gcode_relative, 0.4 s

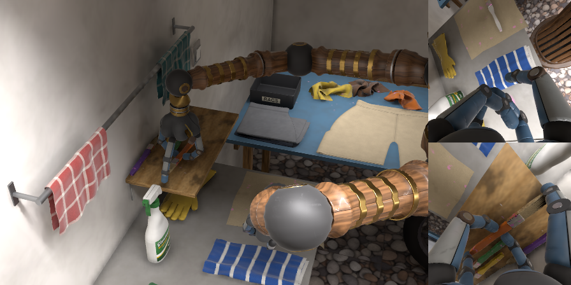R 835 -62 1140, 3 0 -100, 100 -7 3, 14, tips 0 -16 162, 119 0 175, 0 18 162, -124 0 174. L 487 142 1099, 14 -45 -88, -95 -30 0, 38, tips 0 30 175, -27 0 110, 0 -27 179, 12 0 140. Base. Camera 279 1205 2206, 27 -76 -59, -95 -32 -1

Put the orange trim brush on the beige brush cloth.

T1 G91 G1 X-6.9 Y-1.8 Z3.9 A0.0 B0.0 C0.0 S0.0
T2 G91 G1 X0.0 Y0.0 Z0.0 A0.0 B0.0 C0.0 S37.8
